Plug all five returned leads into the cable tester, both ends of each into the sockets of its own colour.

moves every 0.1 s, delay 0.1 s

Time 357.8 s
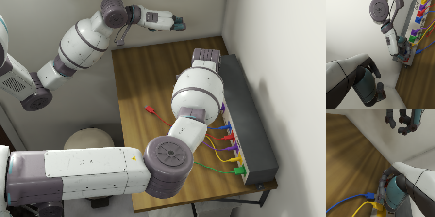C554 R542791488530595498494504600000t525551631i531564632m509556578e496714358 L508760526548572550412536532005t524460633i527423635m509446593e376795482

Rt503513494i502488494m500500499
R496499498t503510494i502491495m500500501
R489498496500499500500t502499498i500502499m500498504
R481497492501497501500t501487502i499515501m500498512
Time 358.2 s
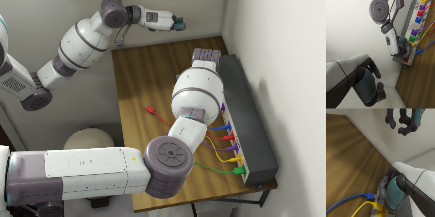C554 R541791488530595498494504600000t523550632i529564633m509556578e497714358 L508760526548572550412536532005t524460633i527423635m509446593e376795482

R474497487503493503500t500483502i497519503m500499509
R471501481504491504500t499486502i497515502m500500508
R472507476504489504500m500501506e501509467
R480515476503490504500t500499500i499501500
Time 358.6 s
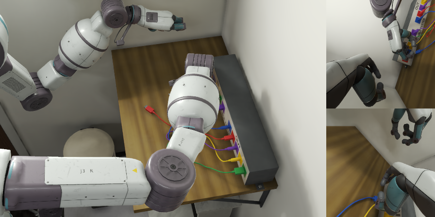C554 R531790483528596504486500599011t524536633i527581635m509554589e497716348 L508760526548572550412536532005t524460633i527423635m509446593e376795482

R493521481502493504500
R502524487501496503500
R506522493i500499500
R506517497t500501500
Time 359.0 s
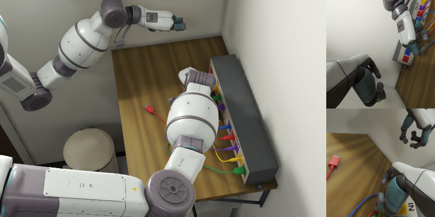C554 R526798475523597510475496597013t524535633i526582635m509555593e496722339 L508760526548572550412536532005t524460633i527423635m509446593e376795482

R504513499i500499500
R503508500
hold
R501501500
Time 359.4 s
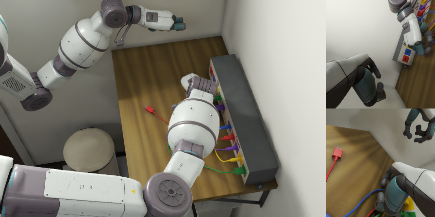C554 R528804475522597510475496597012t524536633i526581635m509555593e494725340 L508760526548572550412536532005t524460633i527423635m509446593e376795482

Rt500501500
hold
Rt500502500i500497500
Rt500504500i500495500
hold
Ri500496500
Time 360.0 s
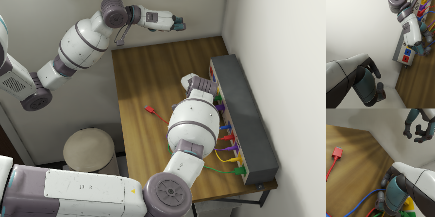C554 R528804475522597510475496597007t524539633i526577635m509555593e494725340 L508760526547572550412536532005t524460633i527423635m509446593e376795482

Rt500502500i501496500
Rt500502500i501496500
Rt500503500i501496501
Rt500504500i500496501
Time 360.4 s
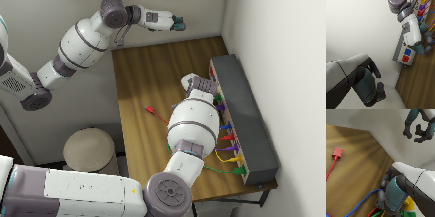C554 R528804475522597510475496597003t524541633i527573635m509555593e494725340 L508760526548572550412536532005t524460633i527423635m509446593e376795482

Rt500504500i500496501
Rt500504500i500495500
Rt500504500i501495500
Rt500504500i501496500
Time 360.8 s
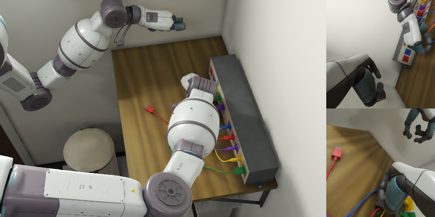C554 R528804475522597510475496597000t525545633i527568635m509555593e494725340 L508760526548572550412536532005t524460633i527423635m509446593e376795482

Rt500504500i501496500
Rt499505500i500496500
Rt499505499i500496499
Rt500503498i500498499m500500499
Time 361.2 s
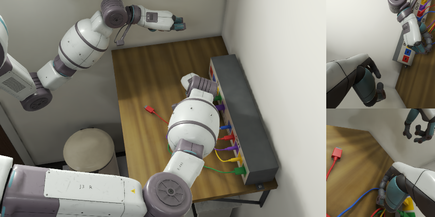C554 R528803475522597510475496597000t525547634i528565636m509555593e494725340 L508760526548572550412536532005t524460633i527423635m509446593e376795482

Rt500505496i501495497m500500497
Rt501508495i502493496m500499496
Rm500499496
Rm500500496
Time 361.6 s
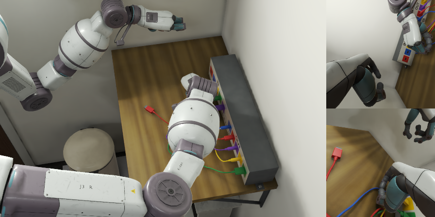C554 R528804475522597510475496597000t525548634i528565635m509554590e494725340 L508760526547572550412536532005t524460633i527423635m509446593e376795482

Rm500500496
Rm500500496
Rm500500496
Rm500500496
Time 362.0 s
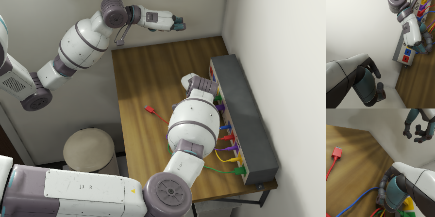C554 R528804475522597510475496597000t525548633i529565635m509554585e494725340 L508760526548572550412536532005t524460633i527423635m509446593e376795482

Rm500500496
Rm500500496
R498501501m500501497
R495500504
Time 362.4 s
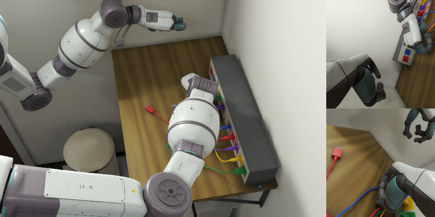C554 R528804475522597510475496597000t525548634i529565635m509555580e494725340 L508760526548572550412536532005t524460633i527423635m509446593e376795482

R490498509500498500500m500501499
R486498512500494500500
R482498513500491500500t500507497i500494497e500499512
R479499512500489500500t499505498i499496498
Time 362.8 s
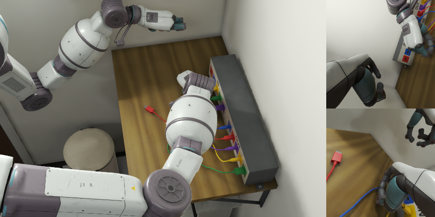C554 R524803479522597511470496595000t525548634i529565635m509556579e494725342 L508760526547572550412536532005t524460633i527423635m509446593e376795482

R479500510500488500500t499504498m500500501
R480501508500488500500m500500502
R483501506500491500500
R486501504m500500502
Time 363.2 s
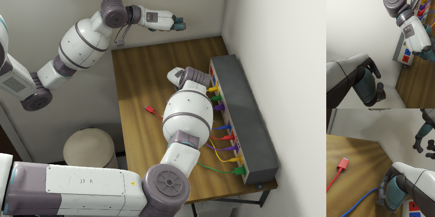C554 R516803483520597515455496589000t524547634i528565635m509555580e494727347 L508760526547572550412536532005t524460633i527423635m509446593e376795482

R491501502
R496501501
hold
hold
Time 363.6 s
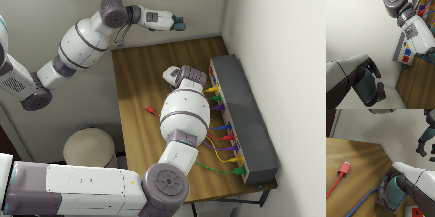C554 R513803484520597515453496588000t524547634i528565635m509555581e493727348 L508760526548572550412536532005t524460633i527423635m509446593e376795482

hold
R496500502500497500500
R491500504500495500500
R489501505499495500500
R491501504499496500500
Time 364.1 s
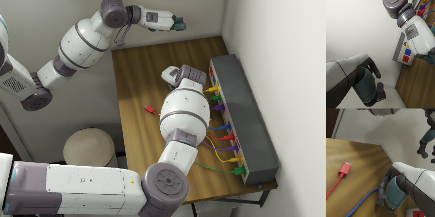C554 R511803485519597516450496586000t524547634i528565635m509555581e493728349 L509760526547572550412536532005t524460633i527423635m509446593e376795482

R495500502
hold
hold
hold
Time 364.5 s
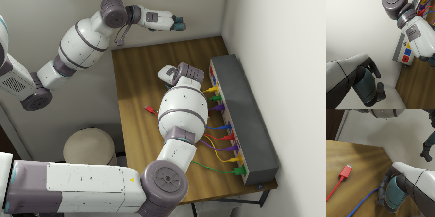C554 R508803486518597515447497585000t524547634i528565635m509555581e493728350 L508760526548572550412536532005t524460633i527423635m509446593e376795482

hold
Rt500500498i500501499m500500502
Rt500492500i499511500m500499506
Rt500487500i498517500m500499509
Rt500487501
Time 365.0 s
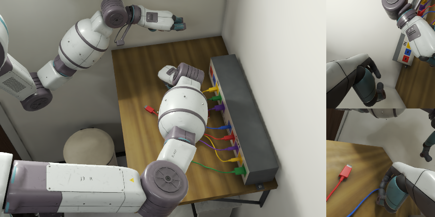C554 R508803486518597515447497585000t524546633i528568635m509555584e493728350 L508760526548572550412536532005t524460633i527423635m509446593e376795482

Rt500492500m500500506
hold
Ri500501500
hold
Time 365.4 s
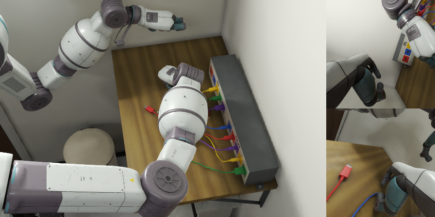C554 R508803486518597515447497585015t524533634i526583635m509554593e493728350 L508760526547572550412536532005t524460633i527423635m509446593e376795482

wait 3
R500499500
R502496500500501500500
R505492500500503500500e503493499
R510490501500505501500e504491499
R514490501500506501500e503491500
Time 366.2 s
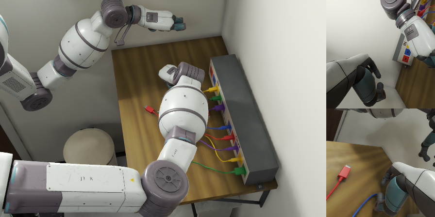C554 R509802486519597515448497586015t524533634i526583635m509554593e493727350 L508760526548572550412536532005t524460633i527423635m509446593e376795482

R518491502500507501500e502493501
R521489503501508501500e502492502
R519493503500507501500e502494503
R514495503500505500500
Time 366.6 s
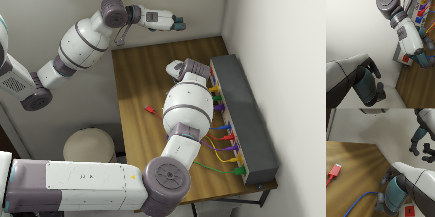C554 R518797486518597513459495591015t524533634i526583635m509554593e495723351 L508760526547572550412536532005t524460633i527423635m509446593e376795482

R507498502500503500500
hold
hold
hold
